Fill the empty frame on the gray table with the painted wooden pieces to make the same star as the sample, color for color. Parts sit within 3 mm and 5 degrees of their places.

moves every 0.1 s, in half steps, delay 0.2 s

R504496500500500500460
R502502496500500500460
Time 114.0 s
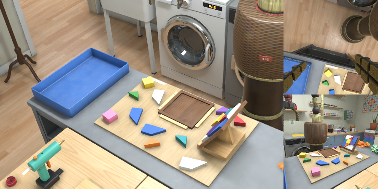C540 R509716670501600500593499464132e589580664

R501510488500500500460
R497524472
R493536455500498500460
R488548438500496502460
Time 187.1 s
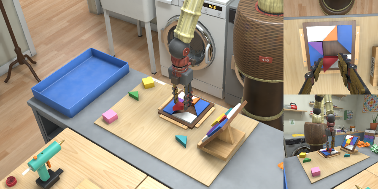C540 R520777566500600500579499438046e563619602

R504520502
R500520500
R496516498
R496510498
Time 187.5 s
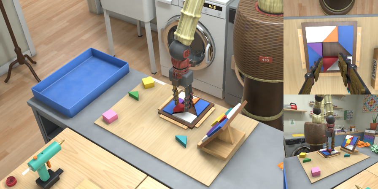C540 R520781566501600500579499439046e562622601

R500506500
R502502500
R502500500
R502498500
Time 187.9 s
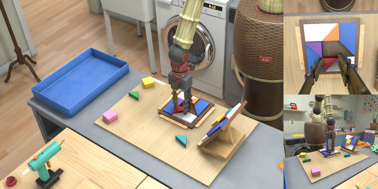C540 R519784565501600500579499439046e561625600

hold
hold
R502496502500500500510
R502496502500500500508
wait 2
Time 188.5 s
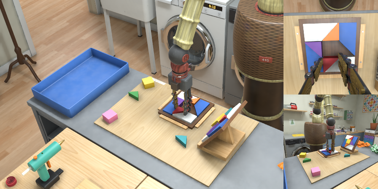C540 R519785565501600500579499439046e561625600

Re495502487
hold
hold
hold
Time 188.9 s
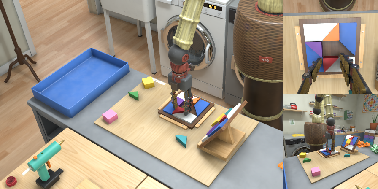C540 R519785565501600500579499439054e560625600

hold
R504486500
R504474500500498502490
R503458492500492502500
R504452482500484500500
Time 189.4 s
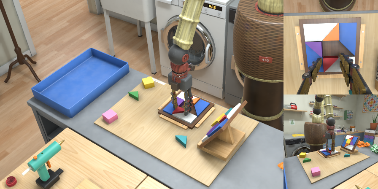C540 R519784565501600500579499439054e561624600

R502462464500468500500
R501480448500454500500
R501492432502440500500
R500494424500432500500
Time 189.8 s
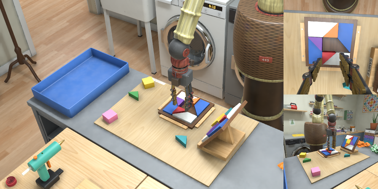C540 R519776561500600500586500449051e564619600

R502496420500428500500
R502496422500428500500
R502494420498428502500
R502496422498428502500
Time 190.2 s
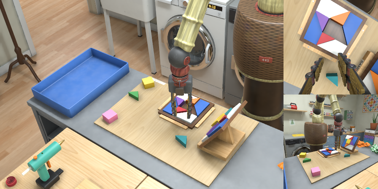C540 R519776546501600501600499493044e566624593

R503506432498436500500
R502512442500446500500
R500514460498462500500
R503508474498476502500
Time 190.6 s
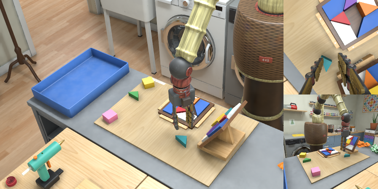C540 R519776530500600501591499542044e568632585

R503500490498488502500
R504498498
R502496502
hold
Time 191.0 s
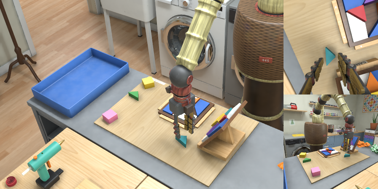C540 R518779524500600501580500560044e568636582

R502498500
R500506502
R498516504500502500500
R498524504
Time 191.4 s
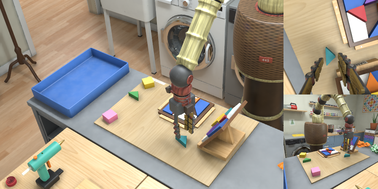C540 R518779524500600500580500560044e568637582

R500524502
R504520502
R504512502
R504504500
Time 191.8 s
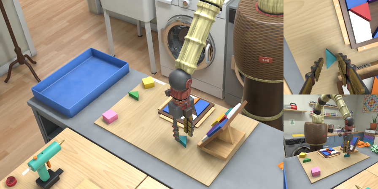C540 R518784524500600500581500559044e567641581

hold
hold
R502494502500500500481
hold
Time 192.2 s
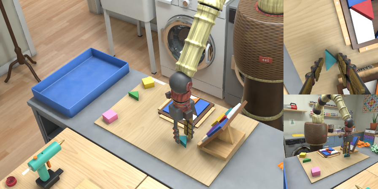C540 R518786524500600500581500559044e566642581

hold
hold
hold
hold
hold
